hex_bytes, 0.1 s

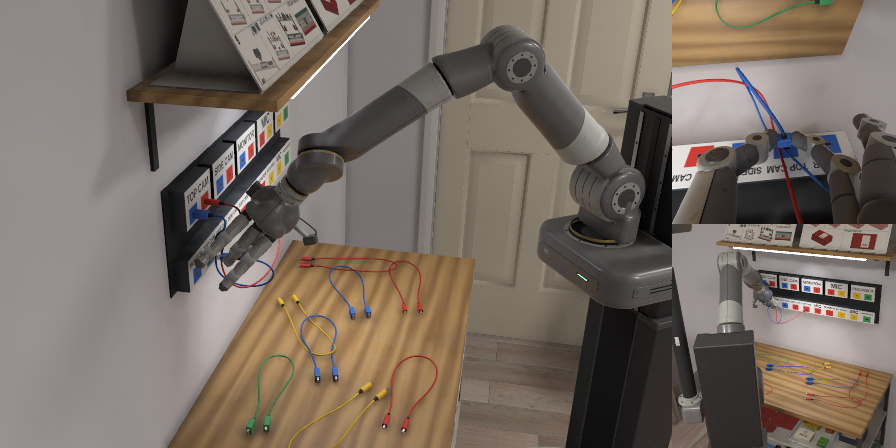R -195 744 1436, -62 78 9, -28 -11 -95, 13, tips 0 -19 175, 30 98 175, 0 18 177, -30 122 160. Base. Camera 1852, 0 42 91, 100 -1 0

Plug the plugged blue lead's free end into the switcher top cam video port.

7E27F9822800800800FF6800800800800800800800800800800800800800800800
